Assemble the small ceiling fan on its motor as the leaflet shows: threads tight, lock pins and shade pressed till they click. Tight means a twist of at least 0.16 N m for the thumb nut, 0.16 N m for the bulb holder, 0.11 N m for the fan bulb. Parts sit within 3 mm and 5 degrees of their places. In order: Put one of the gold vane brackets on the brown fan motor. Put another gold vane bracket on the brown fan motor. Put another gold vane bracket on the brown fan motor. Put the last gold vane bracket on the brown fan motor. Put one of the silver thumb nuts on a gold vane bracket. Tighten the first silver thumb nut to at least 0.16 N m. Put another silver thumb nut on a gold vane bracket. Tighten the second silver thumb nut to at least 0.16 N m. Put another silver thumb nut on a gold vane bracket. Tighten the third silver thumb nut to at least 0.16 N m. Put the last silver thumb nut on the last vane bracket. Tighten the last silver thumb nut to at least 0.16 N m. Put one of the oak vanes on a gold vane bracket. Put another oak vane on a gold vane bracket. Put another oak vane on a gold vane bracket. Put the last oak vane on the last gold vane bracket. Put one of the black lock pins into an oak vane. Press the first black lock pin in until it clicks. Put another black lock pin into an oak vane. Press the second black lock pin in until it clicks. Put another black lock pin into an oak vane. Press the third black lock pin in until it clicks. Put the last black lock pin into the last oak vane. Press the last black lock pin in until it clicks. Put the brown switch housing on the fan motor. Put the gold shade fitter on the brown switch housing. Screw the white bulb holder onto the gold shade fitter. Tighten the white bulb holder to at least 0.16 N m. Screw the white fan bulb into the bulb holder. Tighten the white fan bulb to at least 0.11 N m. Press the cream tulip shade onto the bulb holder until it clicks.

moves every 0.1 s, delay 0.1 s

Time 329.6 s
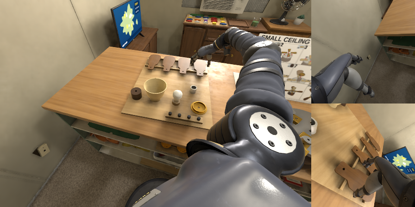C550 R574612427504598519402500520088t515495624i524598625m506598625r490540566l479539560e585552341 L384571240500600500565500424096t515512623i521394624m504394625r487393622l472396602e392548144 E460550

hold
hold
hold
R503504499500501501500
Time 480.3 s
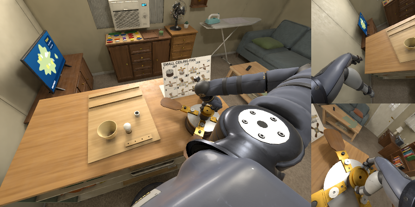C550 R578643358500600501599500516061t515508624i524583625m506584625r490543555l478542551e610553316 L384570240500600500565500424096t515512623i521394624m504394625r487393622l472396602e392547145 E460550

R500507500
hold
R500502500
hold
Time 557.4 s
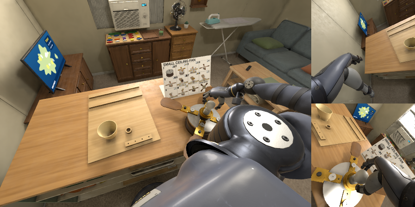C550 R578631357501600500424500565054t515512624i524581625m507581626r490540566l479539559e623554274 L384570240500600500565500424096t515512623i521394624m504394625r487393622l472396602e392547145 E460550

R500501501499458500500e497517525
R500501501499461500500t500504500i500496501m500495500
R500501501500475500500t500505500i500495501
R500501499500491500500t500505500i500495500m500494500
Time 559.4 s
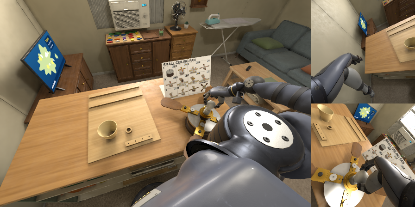C550 R578631357500600499425501566038t513520624i524570625m507574626r491540558l479540552e623554275 L384570240500600500565500424096t515512623i521394624m504394625r487393622l472396602e392547145 E460550

R502502501500501500500t505513498i499494499m499491498l500501499 L501501501
Rt502505499i500498499m500497499l500501500
Rt500499500i500501500m500501500l500500501
Rt500498500i500502500m500502500l500499501
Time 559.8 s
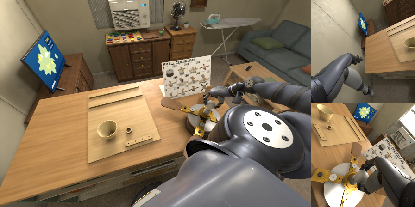C550 R578631357500600499426501567039t513519624i525571625m507574626r491541557l478541552e623554275 L384570240500600500565500424096t515512623i521394624m504394625r487393622l472396602e392547145 E460550

Rt500497500i499503500m500503500
Rt500496500i499504500m500504500
R500502500t501494500i499509500m500506499r500500502l500500502
Rt501496500i499509500m499504499r499501504l500500503
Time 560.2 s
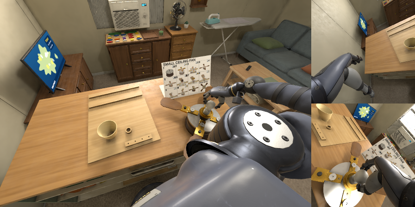C550 R578631357500600499426501567047t513515624i524576625m507579626r491541557l478540553e623554274 L384570240500600500565500424096t515512623i521394624m504394625r487393622l472396602e392547145 E460550

Rt501498500i500505500r499500505l500499503
Rt501500500i500501500l500500502
Ri500498500r500500502l501500502
Rr500500502
Ri500499500r500500502l500500502
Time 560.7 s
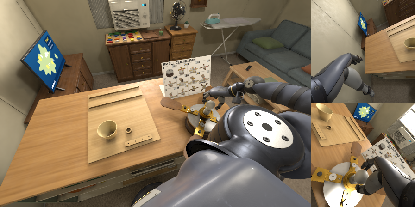C550 R578631357500600499426501567054t515512624i524581625m506582625r490541563l479540557e623554275 L384570240500600500565500424096t515512623i521394624m504394625r487393622l472396602e392547145 E460550

Rr500500502l500500502
hold
R500501500500497500500r500499501
R500501500501482500500r500499501l501499501
R500501500501467501500e498520514
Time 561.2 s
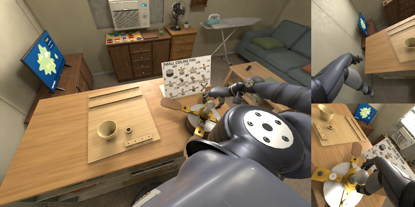C550 R578631357500600499422501563054t515512624i524581625m506582625r490540565l478540559e623554275 L384570240500600500565500424096t515512623i521394624m504394625r487393622l472396602e392547145 E460550

R500501500500460501500 L500501500
R500501501500461500500t500504500i500496500m500496500e496510528
R500501501500475500500t500505500i500495500m500495500
R500501500t500505500i500495500m500495500
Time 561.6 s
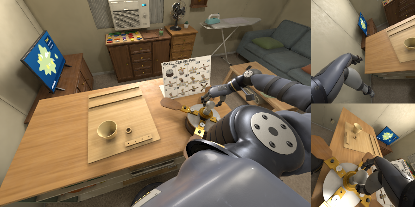C550 R578631357499600501401499513050t515514624i524579626m506580625r490540566l479539560e622561283 L384570240500600500565500424096t515512623i521394624m504394625r487393622l472396602e392547145 E460550

Rt500504500i500495500m500495500
Rt500499500i500495500m500495500
Ri500495500m500495500
Ri500495500m501500500
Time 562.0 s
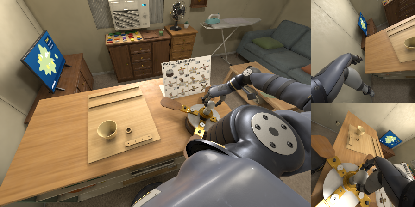C550 R578631357499600500401499510042t514516624i524573626m506574625r490540566l479539560e621561286 L384570240500600500565500424096t515512623i521394624m504394625r487393622l472396602e392547145 E460550

Rt501503500i500498500m500498500
Rt501511499i499496499m500496499r500501498l500500498
Rt501517497i499493498m500492497r500500497
R501501500500503500500t501515497r500500497l501500497
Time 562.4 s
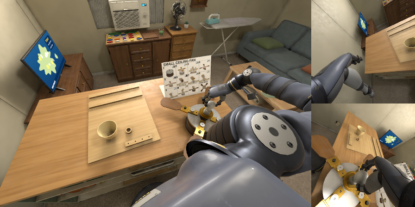C550 R578631357499600500401499511040t515518624i524572626m506573626r490540565l479539559e622561285 L384570240500600500565500424096t515512623i521394624m504394625r487393622l472396602e392547145 E460550

R500501500500517500500t501510498i499494498m500494498r500500497
R500501500500533500500i499494499r500500497l501501497e504494473
R500501500500541500500t503512499i499493499r500500497
R500501500500539500500t506514498m499493498r500500497l500500498e503479478
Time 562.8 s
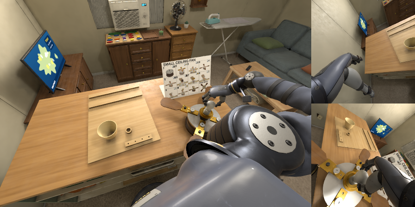C550 R578631357499600500409500542039t512518624i524571625m507573625r490540561l479540555e622560280 L384570240500600500565500424096t515512623i521394624m504394625r487393622l472396602e392547145 E460550

R501501500501524500500t506516498i498492499m499492498r500501497l500500498
R501502501501509500500i498492498l500500498
Rm500490497r500501498l500501498
Rr500501498
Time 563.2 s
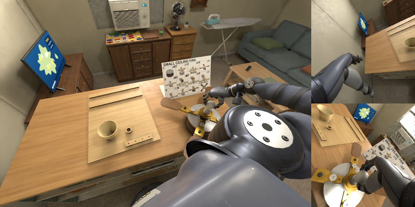C550 R578631357500600500425500567037t514519624i524570625m506574625r490541558l479540553e623554275 L384570240500600500565500424096t515512623i521394624m504394625r487393622l472396602e392547145 E460550

Rt503511498i499495499m500493498
Rt501504500i500498500m499498500r500500501
Rt500499500i500501500m499501500l500499501
Rt500498500i500502500m499502500
Rt500497500i500503500m500503500
